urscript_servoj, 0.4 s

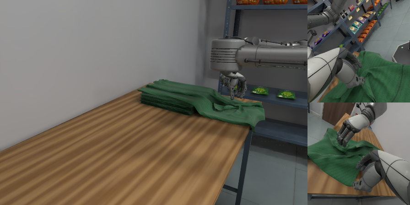R joints 47 66 -39 107 99 -65 -31, 619 -265 94, 1 4 -100, 28 96 4, 41, tips 14 22 134, 25 79 135, 6 80 135, -11 81 132. L joints 84 32 -79 99 113 -52 -44, 534 -100 79, -2 -3 -100, 45 89 -4, 31, tips 15 -27 134, 25 -74 135, 7 -75 135, -11 -75 131. Torso joints 655. Base. Camera 234 1051 475, 53 -76 -36, -82 -57 0
servoj([0.8120, 1.1449, -0.6839, 1.8672, 1.7300, -1.1294, -0.5478]) # right
rq_move(153) # right
set_thumb([0.014, 0.022, 0.134]) # right
set_index([0.025, 0.079, 0.135]) # right
set_middle([0.006, 0.080, 0.135]) # right
set_ring([-0.011, 0.081, 0.132]) # right
servoj([1.4629, 0.5591, -1.3722, 1.7294, 1.9809, -0.9153, -0.7676]) # left
rq_move(179) # left
set_thumb([0.015, -0.027, 0.134]) # left
set_index([0.025, -0.074, 0.135]) # left
set_middle([0.007, -0.075, 0.135]) # left
set_ring([-0.011, -0.075, 0.131]) # left
set_torso([0.655])
set_base([0.000, 0.000, 0.0000])

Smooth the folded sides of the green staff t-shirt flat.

servoj([0.8137, 1.1457, -0.6831, 1.8665, 1.7316, -1.1311, -0.5477]) # right
rq_move(152) # right
servoj([1.5019, 0.6185, -1.3883, 1.7835, 1.9728, -0.8618, -0.6664]) # left
rq_move(178) # left
set_torso([0.654])
set_base([0.000, 0.000, -0.0001])
